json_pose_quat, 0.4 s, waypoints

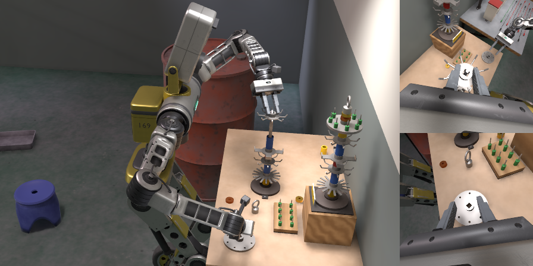R 310 -340 81, 9 72 -68, 99 -13 0, 46. L 396 1 351, 28 -68 -68, -92 -39 1, 26. Base. Camera 339 -1601 1205, -11 85 -52, 99 14 1
{"right": {"position": [0.310, -0.340, 0.081], "rotation": [0.264, -0.689, -0.606, -0.298], "gripper": 0.046}, "left": {"position": [0.396, 0.001, 0.351], "rotation": [0.223, 0.764, -0.507, 0.331], "gripper": 0.026}, "base": [0.000, 0.000, 0.000]}

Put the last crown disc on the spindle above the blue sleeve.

{"left": {"position": [0.397, 0.001, 0.294], "gripper": 0.000}}
